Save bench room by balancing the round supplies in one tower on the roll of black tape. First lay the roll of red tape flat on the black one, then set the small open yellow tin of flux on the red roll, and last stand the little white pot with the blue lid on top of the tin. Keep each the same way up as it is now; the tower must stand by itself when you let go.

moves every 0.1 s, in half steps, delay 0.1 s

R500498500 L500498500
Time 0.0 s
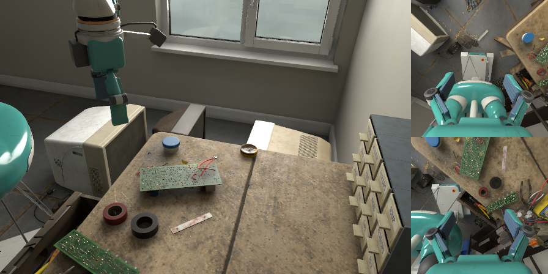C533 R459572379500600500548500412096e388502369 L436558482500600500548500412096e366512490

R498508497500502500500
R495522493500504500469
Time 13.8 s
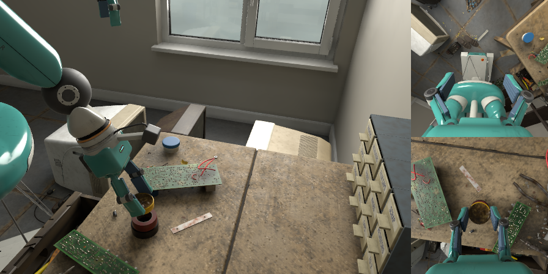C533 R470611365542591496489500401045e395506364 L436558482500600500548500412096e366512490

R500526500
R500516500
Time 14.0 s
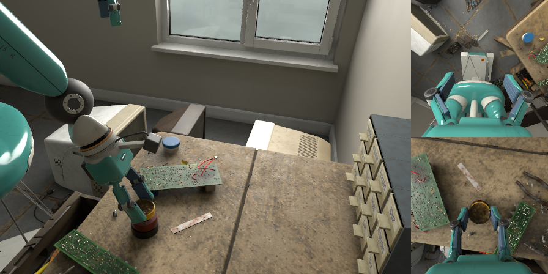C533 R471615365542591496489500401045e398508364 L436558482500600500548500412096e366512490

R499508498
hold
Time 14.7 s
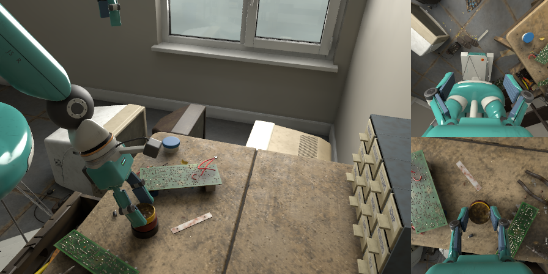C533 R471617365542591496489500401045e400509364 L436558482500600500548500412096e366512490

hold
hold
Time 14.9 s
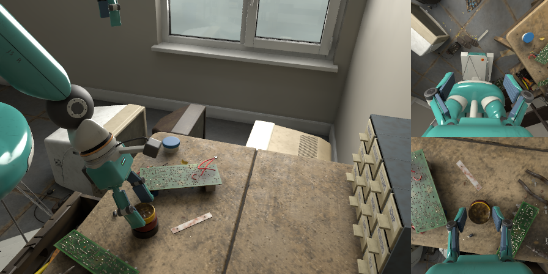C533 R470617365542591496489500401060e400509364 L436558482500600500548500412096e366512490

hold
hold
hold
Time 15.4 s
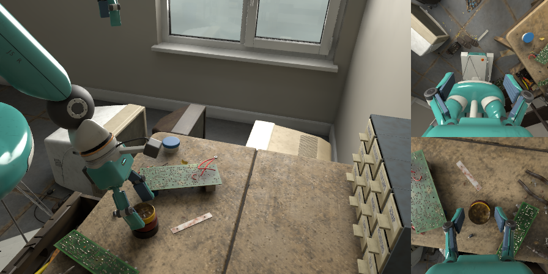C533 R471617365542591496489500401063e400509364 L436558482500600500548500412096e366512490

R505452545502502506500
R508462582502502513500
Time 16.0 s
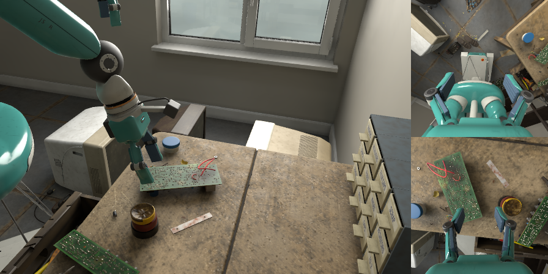C533 R473608389529596496486500401063e402507371 L436558482500600500548500412096e366512490

R513502613503504522500
R513500613504504519500
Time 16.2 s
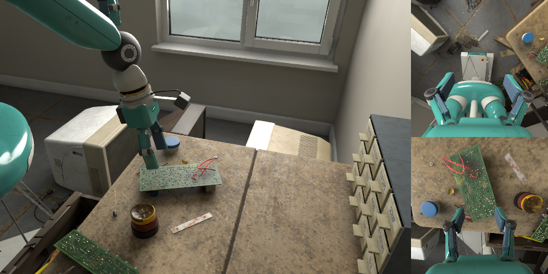C533 R475608401521598497485500401063e408509376 L436558482500600500548500412096e366512490

R513500613504504519500
R512502608505504521500
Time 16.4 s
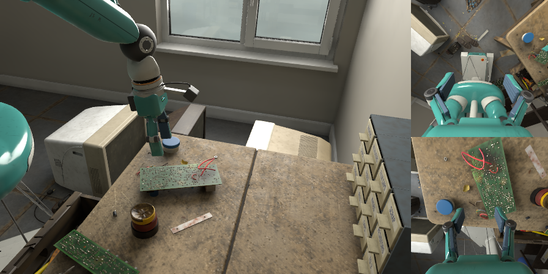C533 R476608413514599498483500401063e414512382 L436558482500600500548500412096e366512490

R512506601504504519500
R510512588503502515500
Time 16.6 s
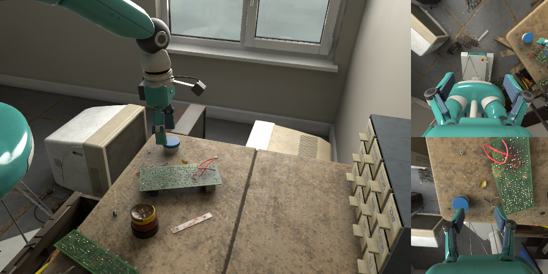C533 R478609425506600499481500402063e419516389 L436558482500600500548500412096e366512490

R506520557504502509500
R501524526
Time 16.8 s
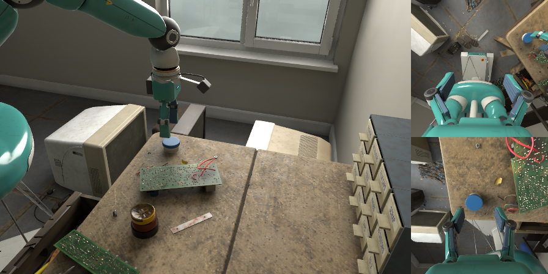C533 R479611434500600499481499402063e424521396 L436558482500600500548500412096e366512490

R502516506502500499500
hold
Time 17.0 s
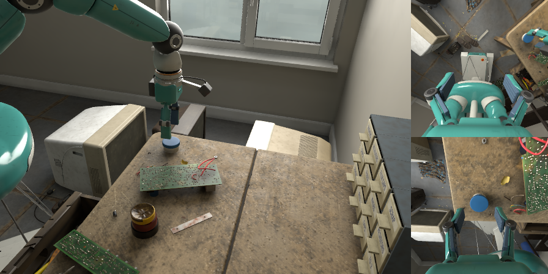C533 R479614436499600500480500402063e426523399 L436558482500600500548500412096e366512490

hold
hold
R499510498
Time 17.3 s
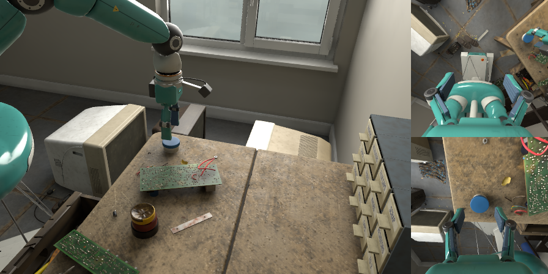C533 R479614436500600500480500402063e426523399 L436558482500600500548500412096e366512490

R499524498
R500538500
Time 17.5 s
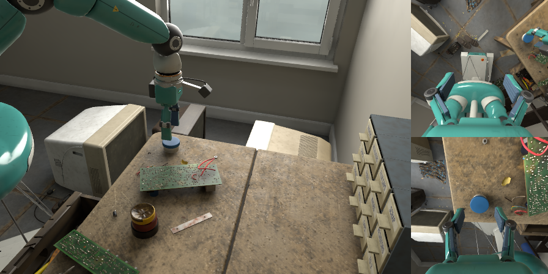C533 R479615435500600500480500402063e426524399 L436558482500600500548500412096e366512490

R500544500500500500493
R497536500
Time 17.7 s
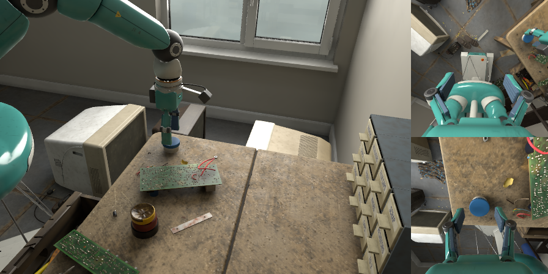C533 R479619436500600500480500402063e428525399 L436558482500600500548500412096e366512490

R497524500
R499510498
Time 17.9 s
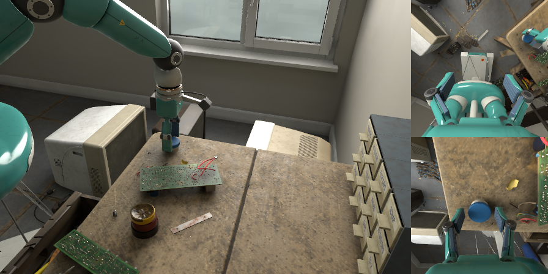C533 R479624436500600500480500402063e429527400 L436558482500600500548500412096e366512490

hold
hold
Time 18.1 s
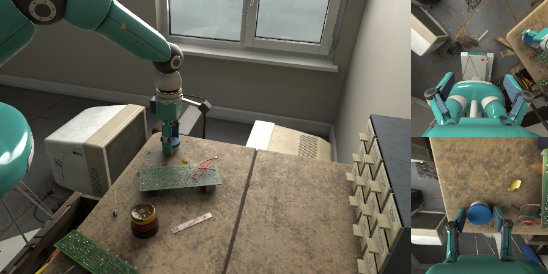C533 R479625435500600500480500402056e430528400 L436558482500600500548500412096e366512490

R500496500500500500487
hold
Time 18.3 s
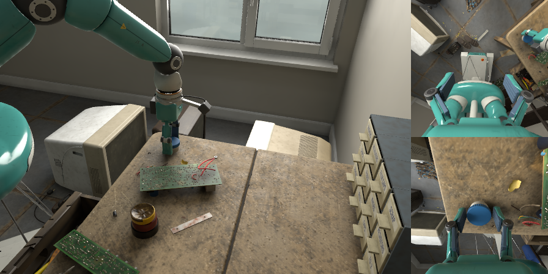C533 R479625435500600500480500402056e430528400 L436558482500600500548500412096e366512490

hold
hold
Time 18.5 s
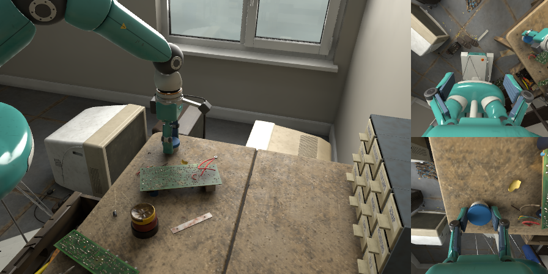C533 R479625435500600500480500402046e430528400 L436558482500600500548500412096e366512490

hold
hold
R498476501
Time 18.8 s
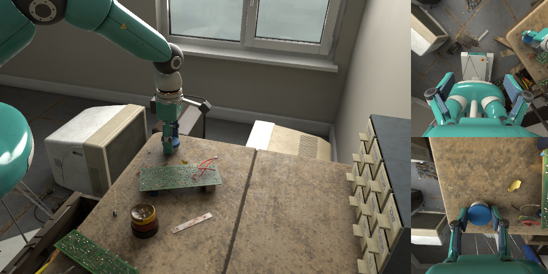C533 R479625435500600500480500402046e430528400 L436558482500600500548500412096e366512490

R499452498
R498420494
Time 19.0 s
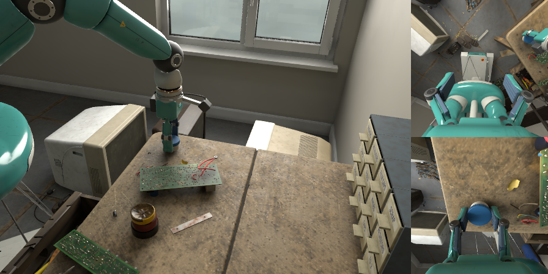C533 R479622436500600500480500402046e429527400 L436558482500600500548500412096e366512490

R496404483
R493412451
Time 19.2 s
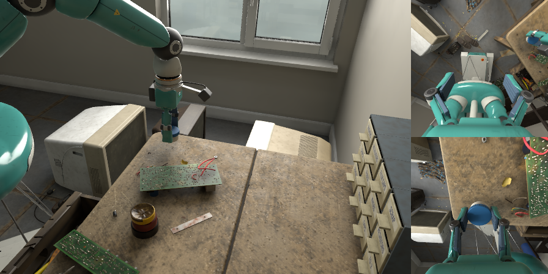C533 R479614435500600500480500402046e427524399 L436558482500600500548500412096e366512490

R491434421
R490462398
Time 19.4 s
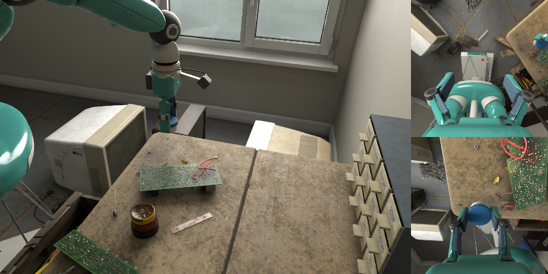C533 R478605429500600500480500402046e423519395 L436558482500600500548500412096e366512490

R487480390
R487490387
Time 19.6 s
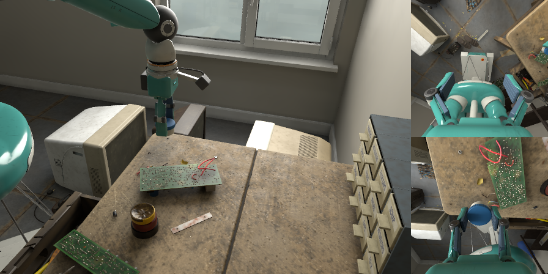C533 R477602417500600500480500402046e419516388 L436558482500600500548500412096e366512490

R487490387
R487490387
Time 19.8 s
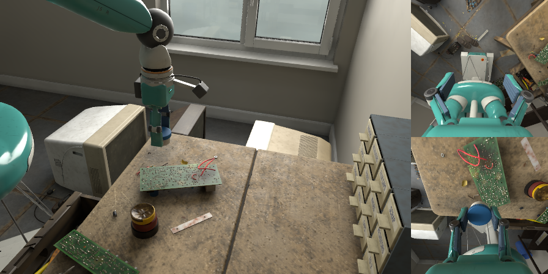C533 R476601405500600501480501402046e415514382 L436558482500600500548500412096e366512490

R487490387
R487490387
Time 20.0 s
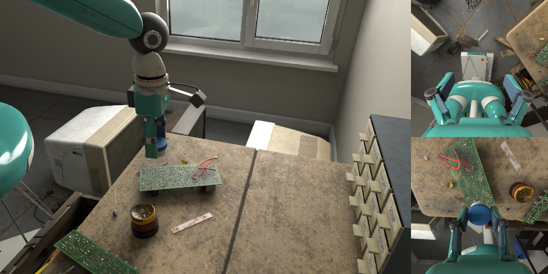C533 R475600393500600501480501402046e412512376 L436558482500600500548500412096e366512490

R487490390
R487496397
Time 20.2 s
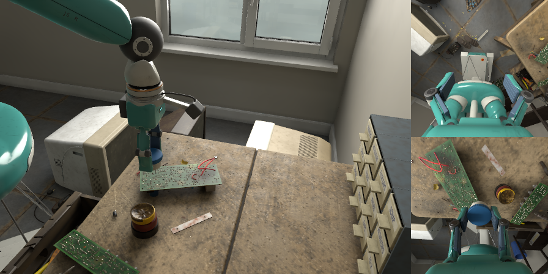C533 R473600381500600501480501402046e409511372 L436558482500600500548500412096e366512490

R491504411
R493514441
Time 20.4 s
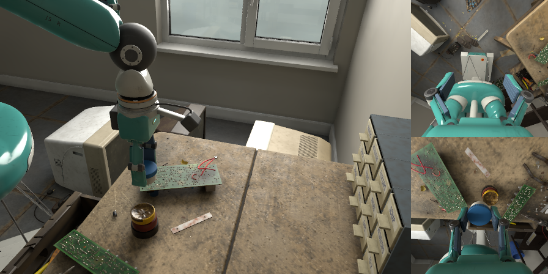C533 R472600371500600501480501402046e407511368 L436558482500600500548500412096e366512490

R497522471
R499516491
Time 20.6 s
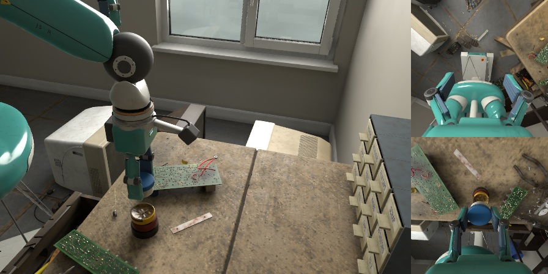C533 R472601366500600501480501402046e407512366 L436558482500600500548500412096e366512490

hold
hold
